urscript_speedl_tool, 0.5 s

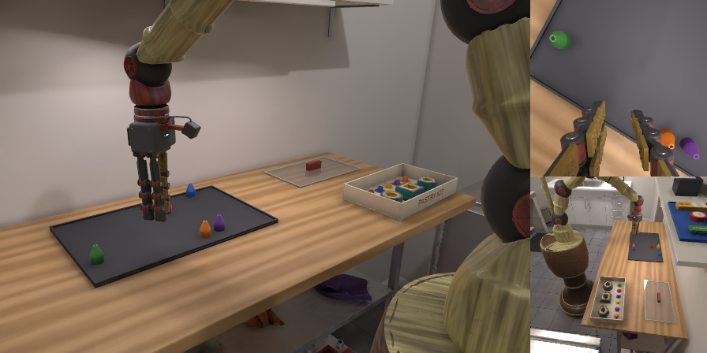R -206 345 781, 1 100 0, 23 0 97, 30. Base. Camera 446, 1 33 94, 100 -2 0

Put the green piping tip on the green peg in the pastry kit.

speedl(in_tool([0.154, -0.129, 0.034, 0.00, 0.00, -0.18]), a=5)
rq_move(197)
set_base([0.000, 0.000, 0.000])
